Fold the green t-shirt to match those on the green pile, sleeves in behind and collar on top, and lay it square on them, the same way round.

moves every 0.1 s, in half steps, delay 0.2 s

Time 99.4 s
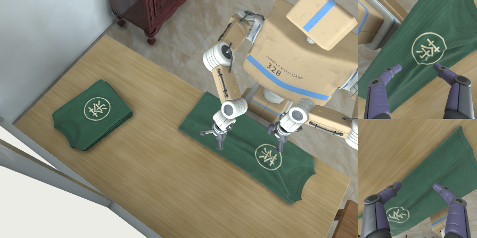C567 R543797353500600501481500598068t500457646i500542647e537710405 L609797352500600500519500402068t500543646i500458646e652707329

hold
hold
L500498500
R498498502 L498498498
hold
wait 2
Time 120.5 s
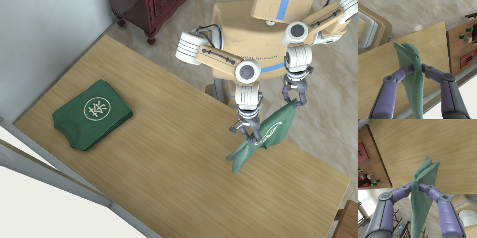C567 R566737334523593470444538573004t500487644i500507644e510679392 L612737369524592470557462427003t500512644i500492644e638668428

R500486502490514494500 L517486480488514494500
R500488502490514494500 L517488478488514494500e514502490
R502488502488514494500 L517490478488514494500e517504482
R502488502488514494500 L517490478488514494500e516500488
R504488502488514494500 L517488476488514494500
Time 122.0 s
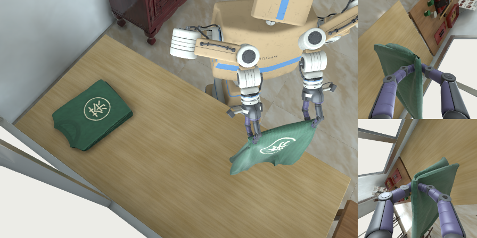C567 R567731330518573434481569570003t500487644i500507643e504677395 L623731345519573434519431430003t500511644i500492644e653667423

R510494492488512498500 L515494470488512498500
R510496494490510498500 L513496474490510498500
R510498494490510498500 L513498476490508498500
R508498494492508500500e524492503 L511496480492508500500
R506498496494506500500e522490507 L508496484494508500500
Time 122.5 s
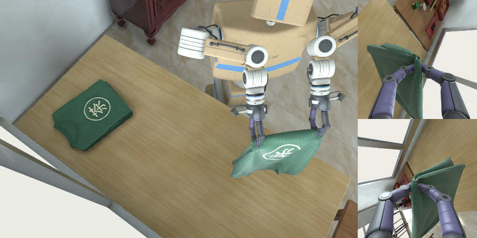C567 R570730327512565425490576565003t500487644i500507643e511676395 L627731336512565425510424436003t500511644i500492644e659668420

R504496498494506500500 L506496488494506500500
R502496500496504500500e514494504 L504498492
Re508496504
hold
R502498504
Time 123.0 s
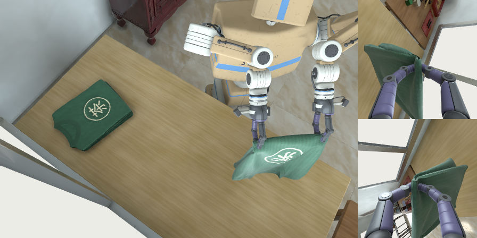C567 R571730325508562422493579561003t500487644i500507643e516674396 L629730332509562422507421439003t500511644i500492644e663669418

hold
hold
hold
hold
hold
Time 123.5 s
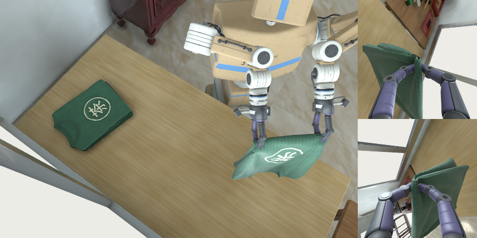C567 R571730326509562422493579561003t500487644i500507643e516674396 L629730332509562422507421439003t500511644i500492644e663669418

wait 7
B498495494
B494486482
B488476468
B483468456
B480461447
B477455439
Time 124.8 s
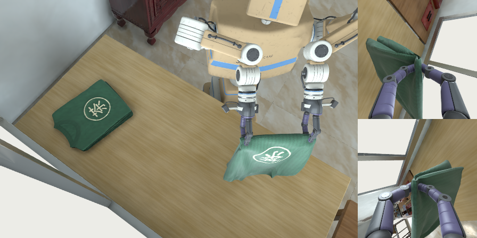C567 R555731330503562422497578562003t500487644i500507643e507674403 L613731332503562421503421438003t500511644i500492644e655669417

B475452435
B473450432
B475452435
B477456440
L504498500 B480462448
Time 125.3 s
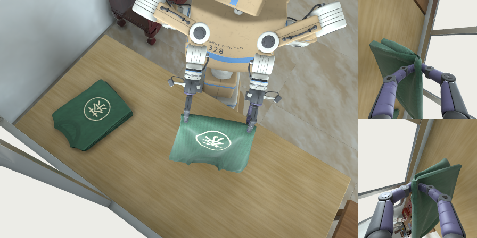C567 R501730354485562423512579561003t500487644i500507643e473674434 L558730342485562423489421439003t500511644i500492644e621669415

B484469459
B490479472
B495489486
B499493491
B502486483
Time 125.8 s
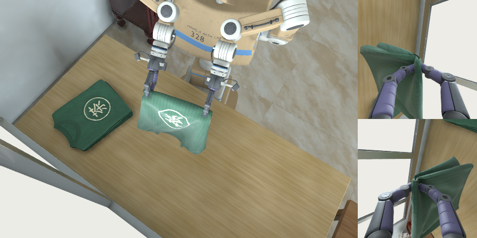C567 R469730376473562426521579558003t500487644i500507643e453674462 L524730356474562426479421442003t500511644i500492644e594669418

B505474468
B506462454
B507452441
B507444432
B507441428
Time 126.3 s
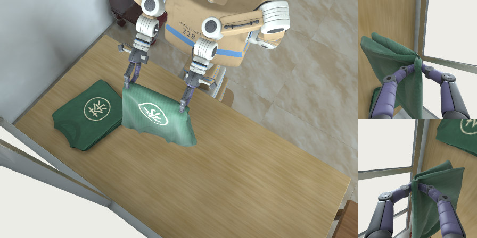C567 R445730387465562430527579556003t500487644i500507643e439674474 L497731362465562429473421444003t500511644i500492644e576669417

B507441428
B507445433
Lt500480490 B506452442
B505461452
B504471464
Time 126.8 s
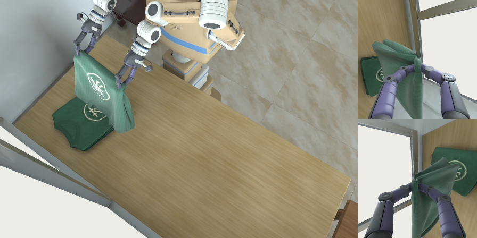C567 R394731426449562441541579547003t500487644i500507644e412674510 L438730387449562440460421453003t500511644i500492644e529669420

B502485482
hold
hold
hold
hold
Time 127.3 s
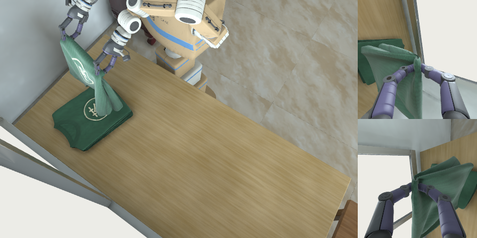C567 R380730441443562445544579543003t500487644i500507644e403674527 L420730399443562445456421457003t500511644i500491644e510669424

hold
hold
hold
hold
hold
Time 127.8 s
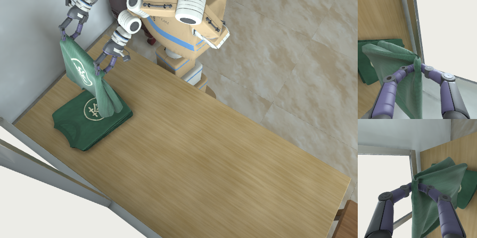C567 R380730441443562445545579543003t500487644i500507644e403674527 L420730399444562445456421457003t500511644i500491644e510669425

hold
hold
hold
hold
hold
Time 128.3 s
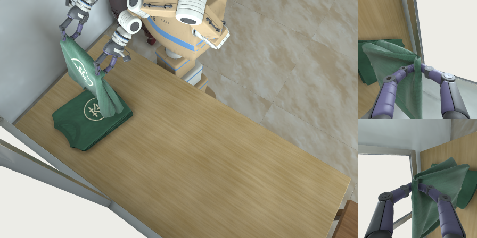C567 R380730441443562445544579543003t500487644i500507644e403674527 L420730399443562445456421457003t500511644i500491644e510669424

hold
hold
hold
hold
hold
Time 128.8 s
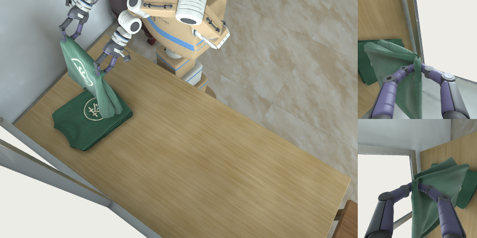C567 R380730441443562445544579543003t500487644i500507644e403674527 L420730399443562445456421457003t500511644i500491644e510669424

hold
hold
hold
hold
hold
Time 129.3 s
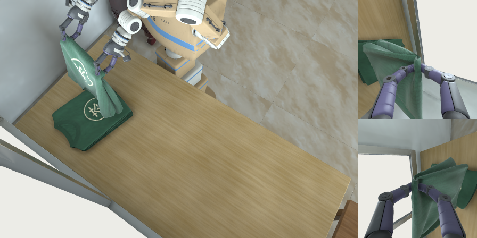C567 R380730441443562445544579543003t500487644i500507644e403674527 L420730399443562445456421457003t500511644i500491644e510669424

hold
hold
hold
hold
hold
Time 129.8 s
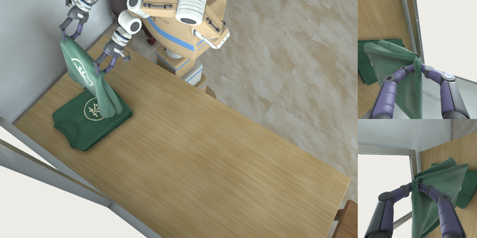C567 R380730441443562445544579543003t500487644i500507644e403674527 L420730399443562445456421457003t500511644i500491644e510669424

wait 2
R500498498 L500498498
R496498494498500502500 L496498494498500502500
R492498490 L494498490
R490496486496500504500 L492498486496500504500e488512484
R490496484496500504500 L490498484496500504500e487516480
R489498482496500504500 L489498482496500504500e487516480
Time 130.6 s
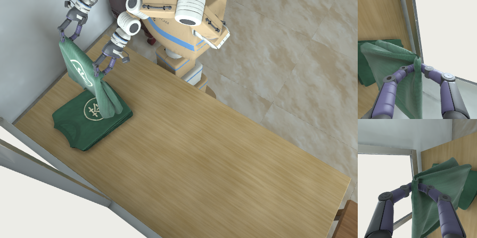C567 R379731439443561445544579542003t500487644i500507644e402674526 L419731397443561444457420458003t500511644i500491644e509670424

R485498478494500506500 L485498478496500506500
R485500476494500506500 L483498475494500506500
R481500471494500506500 L481500471494500506500
R479500469494500508500 L479500469494500508500
R477500467494500508500 L477500467492500508500
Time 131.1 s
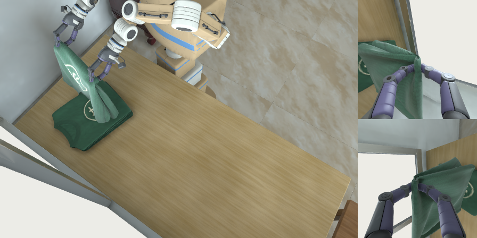C567 R374731432440556442540583539003t500487644i500507643e402677523 L414731390441556442460417461003t500511644i500491644e506673420

R475500465492500508500 L475500467492500508500
R473500465492500508500 L475500465492500508500
R473502465492500508500 L475502465492500508500
R475502465492500508500 L475502467492500508500
R473502465492498508500 L473502465492500508500
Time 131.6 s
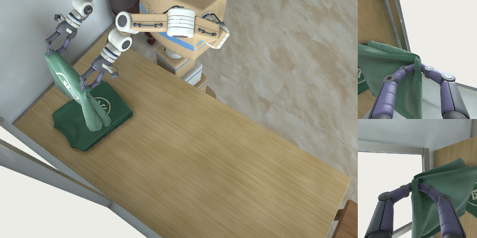C567 R366732423437548439534588534003t500487644i500507643e400681516 L407732381437548438466412467003t500511644i500492644e502678416

R473502465492498508500 L473500465494500508500e481534477
R473502465492500508500 L473502465494500508500e481538475
R475502465492500508500 L473502465492502508500e481538477
R473502467492500508500 L473502467492502508500e481540477
R473502467492500508500 L473502467492500508500e479540481
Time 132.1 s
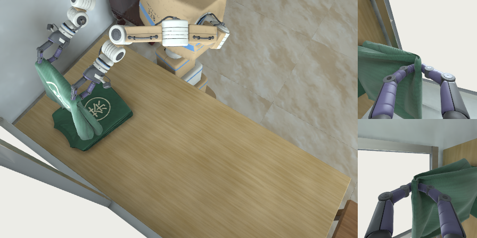C567 R358733412434540436528592528003t500487644i500507643e399687510 L399733371435540436472408472003t500511644i500492644e497685412

R471504467492500508500 L471504467492500510500e476542483
R471504467492500508500 L471504467492500510500e478544483
R471506467492500508500e495544472 L471506467494500508500i500529483
R471506469494500508500e493548476 L471506469494500508500
R471506471494498506500e499546474 L471506471492502508500t500479489e474544495
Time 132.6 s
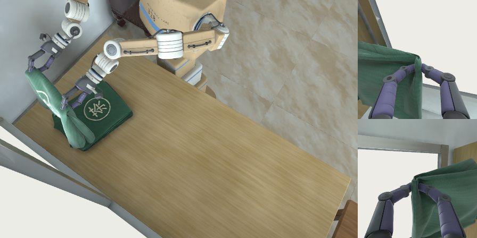C567 R350734402431531434522595522003t500487644i500507643e399695503 L390734361432531433478405478003t500511644i500492644e492695407

R473504471492498506500e501546474 L473504471492502508500e476550493
R477506473492500506500e501552472 L475506473494500506500e474550499
R477506475494500506500 L477504475494500506500e474550503
R477504479494500506500 L479504479496500506500e476550505
R483502481494500506500 L483506481496500506500
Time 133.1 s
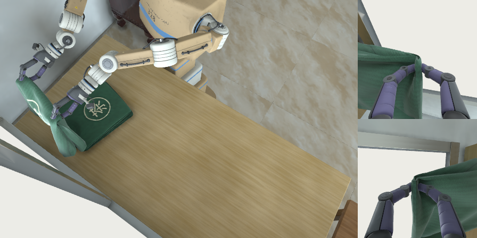C567 R342737394430524433517597517003t500487644i500507643e398706497 L382737352431524432483403483003t500511644i500492644e486706407

R484502486 L484504484496500504500
R488502488496500504500 L488500488496500504500
R490502492 L490500492496500504500
R492502496498500502500e512544484 L494500494
R496500500498500502500 L498500498498500502500
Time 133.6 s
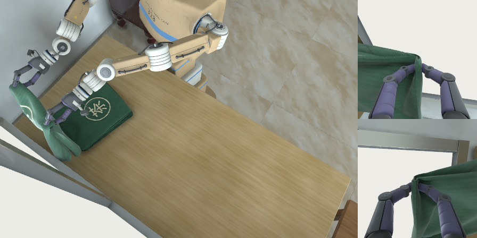C567 R336738388429519432514598513003t500487644i500506643e402715491 L376738347430519431487402487003t500511645i500492644e481715409

R498500506498500502500
L506498502
hold
R504496508
hold
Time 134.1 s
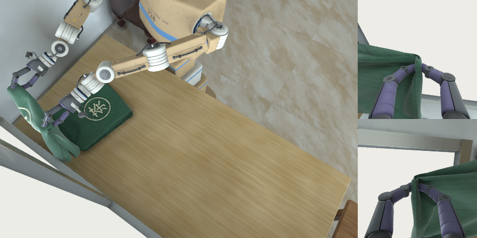C567 R335739386430518431513598513003t500487645i500506643e403720489 L374739345430518431487402487003t500511645i500492644e478720412

hold
hold
hold
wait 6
R504502508 L508502504
R504508508 L508508506
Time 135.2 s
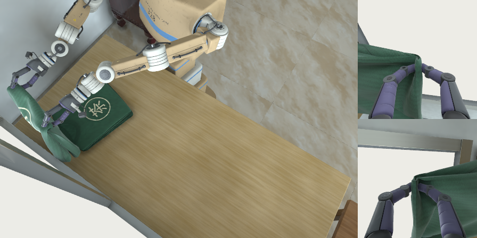C567 R335739387430518431513598513003t500487645i500506643e403720489 L374739345430518431487402488003t500511645i500492644e478720412

R504516508 L508516506
R504520510500500500500 L508520506
R506522510 L508522506
R508520510502500498500 L508522506502500498500
R510518512 L512520510
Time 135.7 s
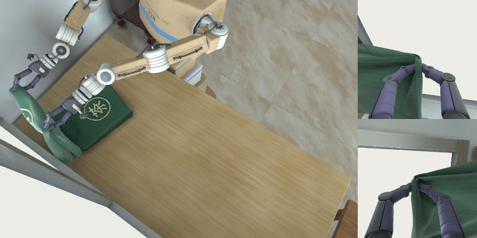C567 R334743387429518431513598513003t500487645i500506643e402722489 L374743346430518431487402488003t500511645i500492644e478721411

R512514516502500496500 L516514514502500496500e508504486
R519512523504500494500 L523510521504500494500
R527508529506500494500 L529510525506500494500
R529506531506500494500 L529506527508500494500
R527506529506500492500 L527506525506500492500
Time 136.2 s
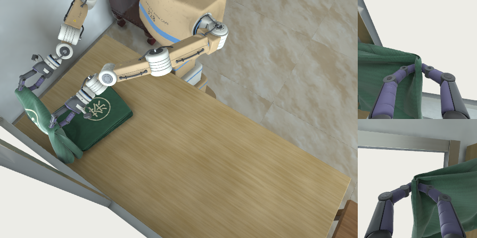C567 R337749390430523432516597516003t500487644i500506643e398720492 L377749349431522431484403484003t500511645i500492644e481720407

R525508527508500492500 L527506525506500492500
R523508525508500492500 L525508525508500492500
R525508523508500492500 L525508523508500492500
R525508523508500492500 L525508523508500492500
R523510523508500492500 L525510523508500492500
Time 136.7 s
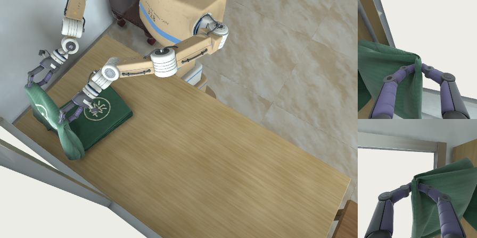C567 R344751397432531434522595522003t500487644i500507643e393714498 L384752355432531433478405478003t500511645i500492644e486714402

R521512523506500492500 L521512521506500492500
R519514523506502492500 L521514521506500492500
R519516521506502494500 L521516521506500494500
R519518519506500494500 L521518519506500494500
R519520519506500494500 L519520519506500494500
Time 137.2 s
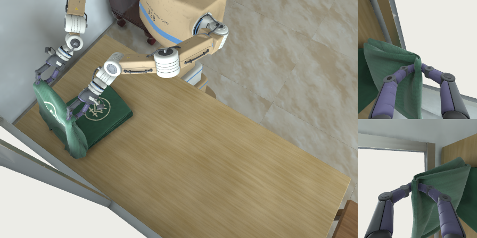C567 R349756402434540436529592528003t500487644i500507643e392711501 L389756361435540436471408472003t500511644i500492644e489712400

R519520519504500494500e500500500 L517520519504500494500
R519520519504500494500 L519520519504500494500
R519518521504500494500 L519520519504500494500
R519520521506500494500 L519520519504500496500
R517520519506500496500 L519518519504500496500
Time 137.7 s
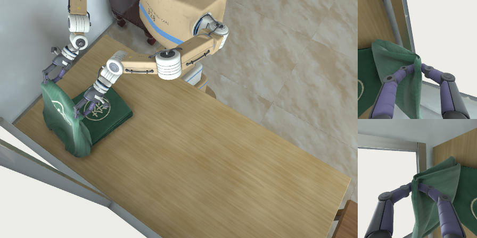C567 R354762407436546438533589532003t500487644i500507643e391711502 L394762365437546438467411468003t500511644i500492644e491712398

R519520519504500496500 L519520519506500494500
R519518519504500494500 L519520519506500494500
R519518519504500494500 L519520519504500494500i500530482e498502502
R517518519504502496500 L519518519504500496500
R517520519504502496500 L519518519504500496500
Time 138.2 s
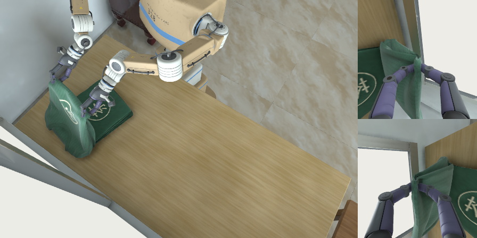C567 R359768411439552440537586536003t500487644i500507643e389711503 L399768370439552440463414464003t500511644i500491645e492713397

R519520519504500496500 L519520519504500496500
R519520519504500494500 L517522519504500494500
R517520519504500496500 L517520519504500494500
R517520519504500496500 L517520519504500496500
R519520519504500496500 L520520517504498496500
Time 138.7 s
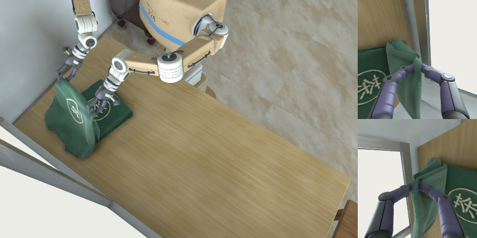C567 R363774416441556442541583539003t500487644i500507644e388713504 L403775374441556442460417461003t500511644i500491645e492714396

R520520517504500496500 L517520519504500496500
R518520517504500496500 L517520519502500496500
R516518516504500496500 L518518517502500498500
R514516514 L514514512502500498500
R512512512502500498500 L512512510502500498500
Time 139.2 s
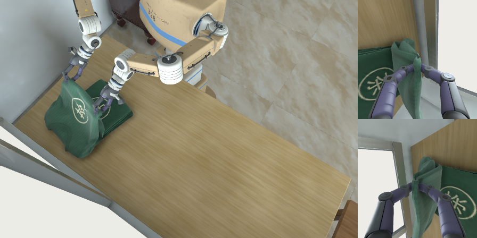C567 R368781420443560444543580542003t500487644i500507644e387715504 L408781379443560444457420458003t500511644i500491645e492716396

R508508510 L510508508502500498500
R508506508 L508506508
hold
hold
hold
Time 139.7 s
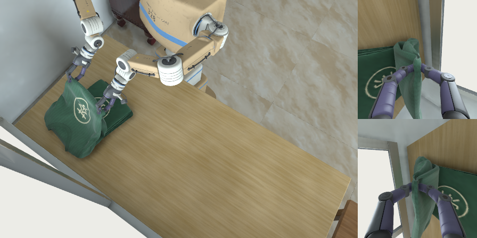C567 R370784422444562445544579543003t500487644i500507644e387717504 L410784381444562445456421457003t500511644i500491645e492717395

hold
hold
R500496502
hold
hold
R502496502
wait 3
R506500504 L506500506
R508504506500500498500 L508504508500500498500
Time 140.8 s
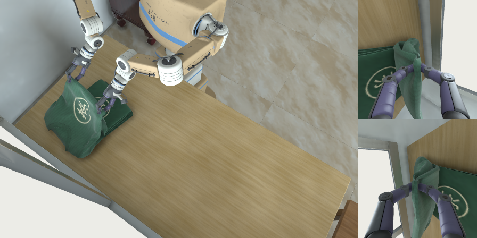C567 R370784422444562445544579543003t500487644i500507644e387717504 L410784381444562445456421457003t500511644i500491645e492717395

R510508510502502498500 L512508510502500498500
R514512514502502498500 L514512512502500498500
R518518517502500498500 L516518514502500498500
R518522517504500496500 L517520519504500496500
R517522519504500496500 L519522519
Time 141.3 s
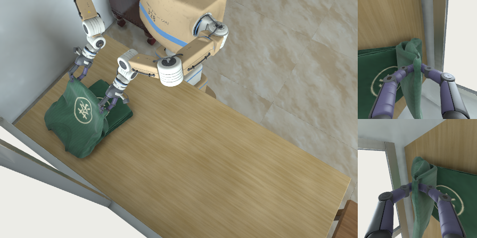C567 R372787424444563446545578544003t500487644i500507644e387718504 L412787383444563446455422456003t500511644i500491645e492718395

R519520519504500496500e502506496 L519522519502500496500
R519522519504500496500e502506496 L517522519504500496500
R519522519504500496500 L519522519504500496500
R519524519504500496500 L519524519504500496500
R519522519504500496500i500472483 L519524519504500496500
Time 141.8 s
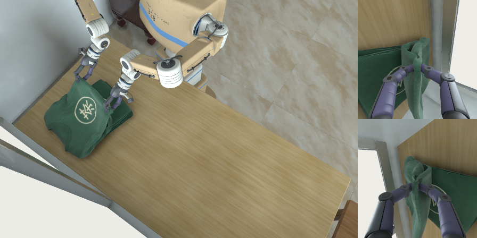C567 R376794428447567448548574547003t500487644i500507644e387720503 L416794387446566448453425453003t500511644i500491645e492721395

R519520519 L519520519502500496500
R519522521504500496500 L519522521502500496500
R519522519504500496500 L517522519504500496500
R519522519504500496500 L519522519504500496500
R519522519504500496500 L519522519504500496500e496506504
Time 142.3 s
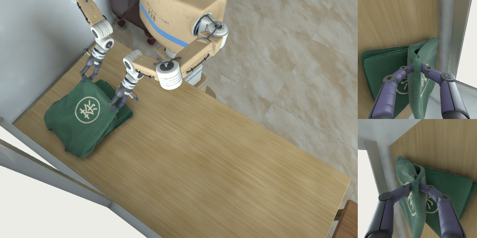C567 R381801433449570451550571549003t500487644i500507644e387723503 L421801392449570450450428451003t500510644i500491645e491725395

R519522519504500496500 L519522521504500496500e494506504
R519522519504500496500 L519520519504500496500e498512500
R519522519504502496500t500521490 L519522519504500496500
R519524521504502496500 L519524519504500494500
R517520519504500496500 L517520519504500494500
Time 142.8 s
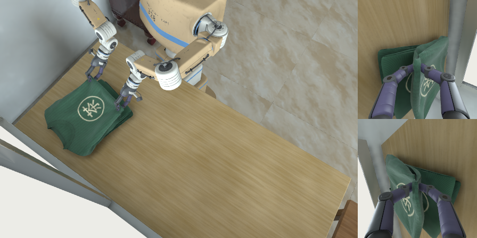C567 R386808438451574453552568552003t500487644i500507644e387726502 L426808397451573453448432448003t500510644i500491645e490727396

R519520519504500494500 L517520519504500496500
R519520519504500494500t500521489 L517520519504500496500
R518518517504500496500i500471482 L518518517504500496500
R514514512504500496500 L516516514504500496500
R512510510 L512510510502500496500
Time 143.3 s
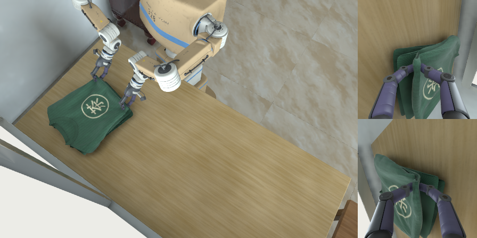C567 R390814442454577456555563554003t500488644i500508644e388730501 L430814401454577456445436446003t500510644i500491645e489731396

R508506508502500498500 L508506508
R506502506
hold
R502498502
hold
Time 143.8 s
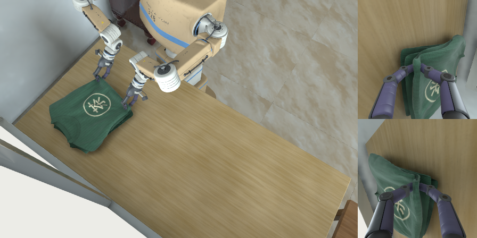C567 R392817444456579458557561555003t500488644i500508644e388732501 L432817403456579457444438445003t500510644i500491645e489733397

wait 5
R500494500 L500494500
R498490498 L498490498
R496488496498500500500 L496488496
R494486494498500502500 L494486494500500502500
R492482492 L492484494
R492480492498500502500 L492482492498500502500
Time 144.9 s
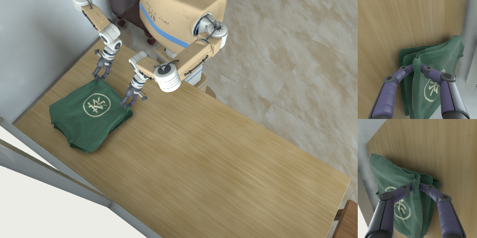C567 R391816443456579457557561555003t500488644i500508644e387732501 L432816402456579457444438445003t500510644i500491645e489732396

R490478490 L490478490
R488476488498500502500 L488476490498500502500
R486474488498500502500e498482504 L486474488498500502500
R484474488498500502500e498480504 L486472486496500504500
R484470486496500504500 L484470486
